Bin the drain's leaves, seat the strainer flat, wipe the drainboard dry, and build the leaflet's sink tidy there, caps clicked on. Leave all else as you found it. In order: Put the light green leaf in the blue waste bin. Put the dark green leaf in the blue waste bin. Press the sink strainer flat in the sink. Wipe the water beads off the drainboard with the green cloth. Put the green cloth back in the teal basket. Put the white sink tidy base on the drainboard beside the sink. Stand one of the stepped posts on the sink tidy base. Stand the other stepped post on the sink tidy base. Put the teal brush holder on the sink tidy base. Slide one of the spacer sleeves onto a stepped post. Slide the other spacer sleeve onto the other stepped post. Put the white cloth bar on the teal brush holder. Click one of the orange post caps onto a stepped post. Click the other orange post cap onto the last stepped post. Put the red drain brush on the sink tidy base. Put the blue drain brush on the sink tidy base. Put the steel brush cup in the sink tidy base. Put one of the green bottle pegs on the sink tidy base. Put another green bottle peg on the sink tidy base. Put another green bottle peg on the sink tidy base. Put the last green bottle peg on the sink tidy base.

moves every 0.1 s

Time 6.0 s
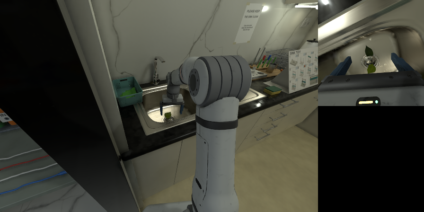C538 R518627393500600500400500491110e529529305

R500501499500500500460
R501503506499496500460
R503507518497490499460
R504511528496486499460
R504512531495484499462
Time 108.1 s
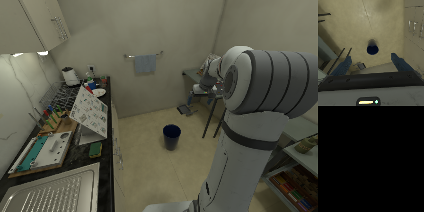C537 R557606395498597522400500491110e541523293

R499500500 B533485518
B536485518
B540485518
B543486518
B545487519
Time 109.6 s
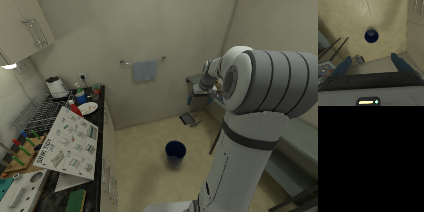C537 R557606395498597522400500491110e541523292

R499500501 B555495521
B554496521
B553497521
B551497521
B549498521
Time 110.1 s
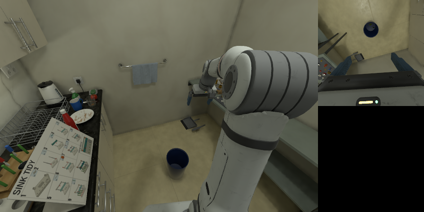C537 R557606395498597522400500491110e541523292

B547499521
B545500521
B543500520
B540501518
R501500499 B537502517
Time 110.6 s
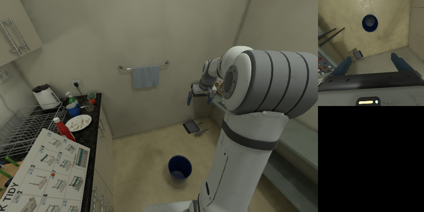C537 R557606395498598522400500491110e541523292

B534502515
B531503512
R500499499 B527503510
B523504507
B520504504
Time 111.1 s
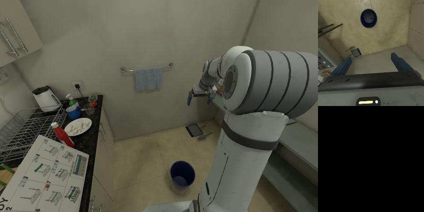C537 R557606395498597522400500491110e541523293

B516504501
B512504499
B509505498
hold
hold
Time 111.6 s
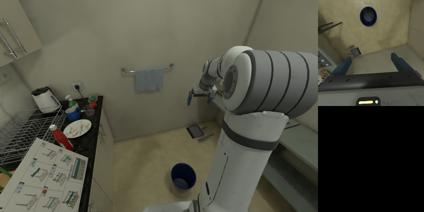C537 R557606395498598522400500491110e541523294

hold
B500500500
B501500503
B502500509
B503500517
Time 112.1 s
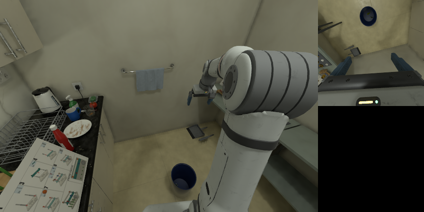C537 R557606395498597522400500491110e541523294

B504500526
R499500500 B506501535
B509501542
B511501549
R499500501 B512502556
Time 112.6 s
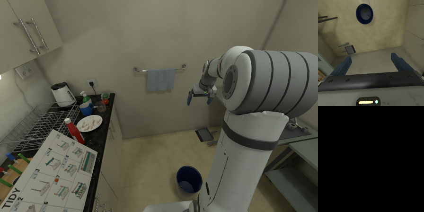C537 R557606396498597522400500491110e541523294

R499500500 B513503563
B514504570
R499500500 B515505575
B517506581
B519508584
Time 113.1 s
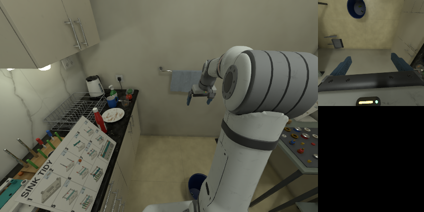C537 R556606396498597522400500491110e541523294

B519508585
B518509590
R501499498 B520513587
B522516585
B521514588
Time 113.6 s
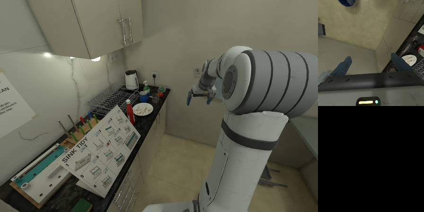C537 R557607395498598522400500491110e543523292

B522515592
B527521586
B527521587
B524517588
B526521587
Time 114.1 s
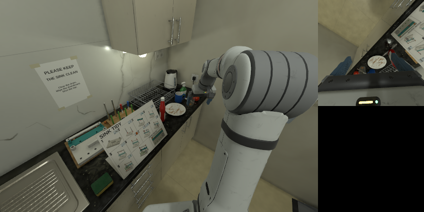C537 R556606396497597523400499491110e540523295

B528526576
B523522579
B520521582
B522528569
B520531569
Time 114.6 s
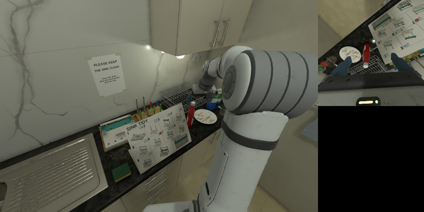C537 R556606395498598522400500491110e542523293

B517527572
B518530571
B518535559
B515534560
B512533557
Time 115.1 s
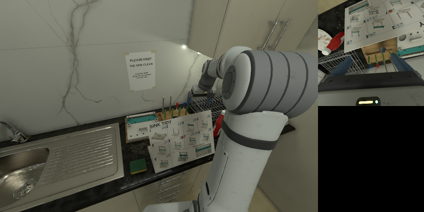C537 R556606396498598522400500491110e541523293

B513538546
B511540541
B507538538
R505498496 B505539533
B504542521
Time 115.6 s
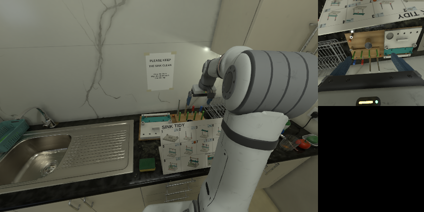C537 R556606396498597522400500491110e540523295

B503543517
B501542511
R503499498 B499543502
R501499499
hold
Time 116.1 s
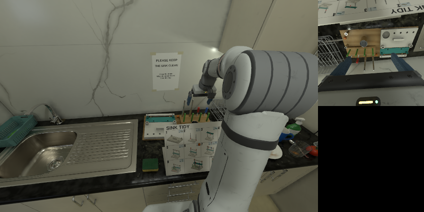C537 R557606395498597522400500491110e541523294

hold
hold
hold
hold
hold
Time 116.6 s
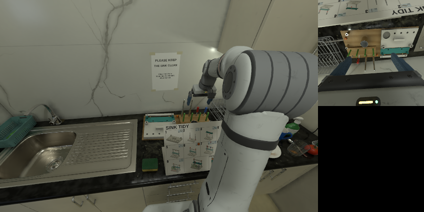C537 R557606395498597522400500491110e540523295

B503500502
B512500506
B522500514
B527501519
B526500511
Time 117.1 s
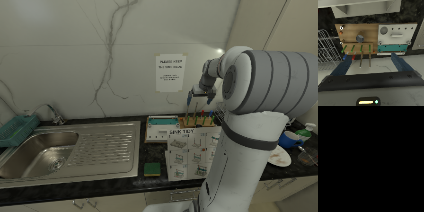C537 R557606395498597522400500491110e541523293

B519500506
hold
hold
hold
hold
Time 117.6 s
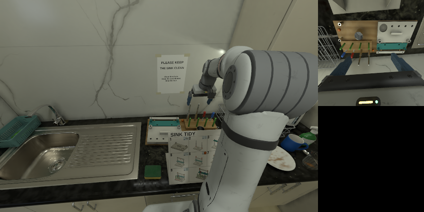C537 R557606396498597522400500491110e540523295

hold
hold
hold
hold
R493508501499493499460 B500500500
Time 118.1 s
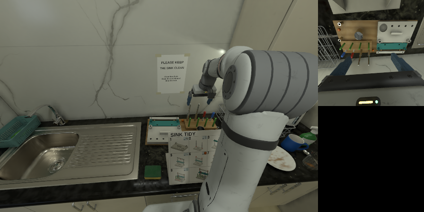C537 R556606396498597522400500490110e540523295

R486516501498486498460
R483520502498482498460
R484520503498482498460
R484519502498482498460
R484519501498482498460
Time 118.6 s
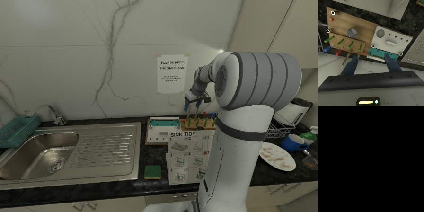C537 R548617397495598517409503458068e539524300

R483519502498482498500
R483519502499483498500
R484520502499483498500
R484519501498482498500
R484519502498482498500
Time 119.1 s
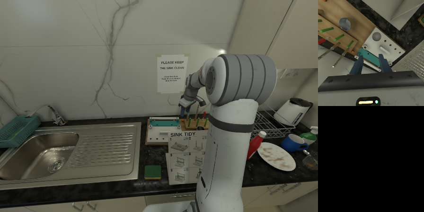C537 R539628397494599512428504431042e537527307

R484519502498482498500
R484520502498483498500
R484519502498483498500
R484519502498482498500
R484519502498482498500
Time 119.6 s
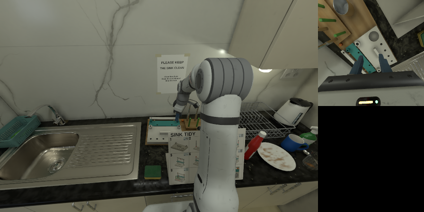C537 R530638398495600506455503411042e534531314

R484520502498482498500
R484519502499482498500
R485518501499483498500
R485518501498483498500
R486517502498482498500
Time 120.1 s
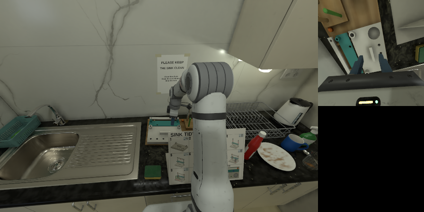C537 R522648399498600502487501401042e530535322

R486516502498483498500
R484518502499489498500
R481521502500495499500
R480521503
R482519503
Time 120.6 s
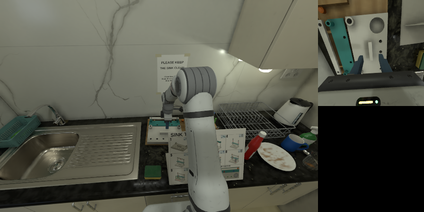C537 R512659401500600500501500400042e525541329

R489511502
hold
hold
hold
R500515500
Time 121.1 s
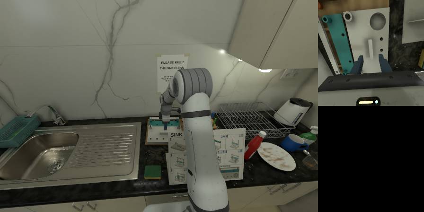C537 R510661401500600500501500400042e523542330

R501529500
R501535500
R501532500
R500527499
R500521499
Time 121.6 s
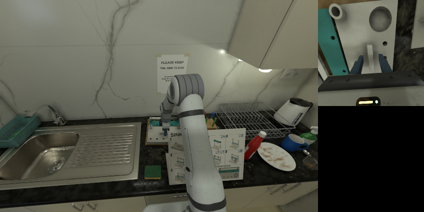C537 R511678401500600500501500400042e522550338

R500512500
R500504500
hold
R500499499500500500460
R500499500500500500460
R500500500500500500460
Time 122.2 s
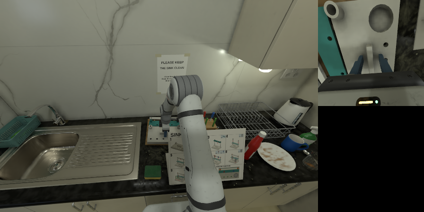C537 R511680401500600500501500400041e522551340

R500500500
R500500500500500500468
hold
hold
hold
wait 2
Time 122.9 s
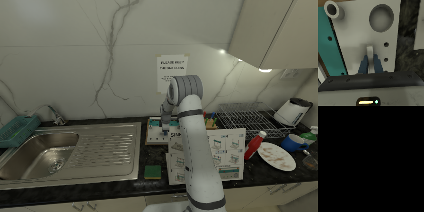C537 R511680401500600500501500400014e521552340

R496487497
R488477495
R471478490
R457485483501499501500
R449493481
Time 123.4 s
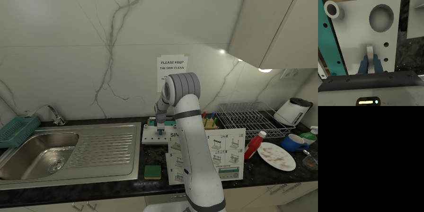C537 R500674396500600500501500400014e516547334

R448495481500499500500
R449497480500498500500
R449497480
R449497480
R448497480500499501500
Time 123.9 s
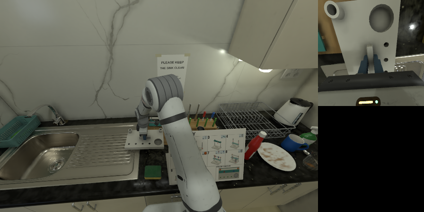C537 R472674385501600499503499400014e502548329

R448497481500498501500
R449497481501498501500
R449497481
R449497480
R448497480500498500500
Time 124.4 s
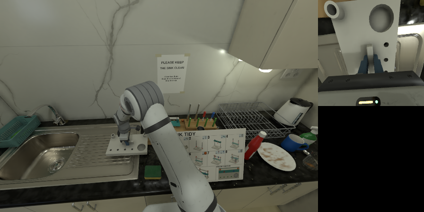C537 R445675375500600500505500400014e487551323

R449498480
R450498481
R454499483501499501500
R469506488
R485513493
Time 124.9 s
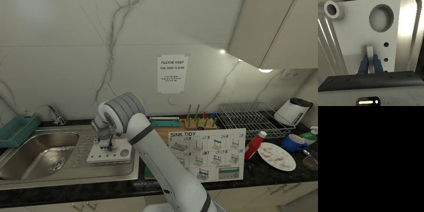C537 R421678365501600500508500400014e474558319

R496514498
R499510500
R500503500
hold
hold
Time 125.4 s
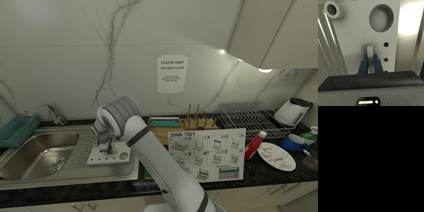C537 R419683365500600500508500400014e472562320

hold
R500498500
R501499500
R501500500
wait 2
R501501500500500500512
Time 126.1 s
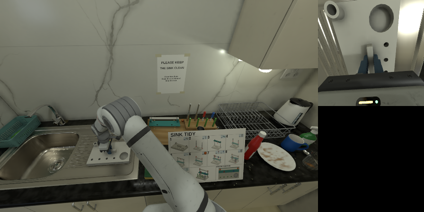C537 R419684365500600500508500400014e472562320

R500500500
hold
R500499499
hold
hold
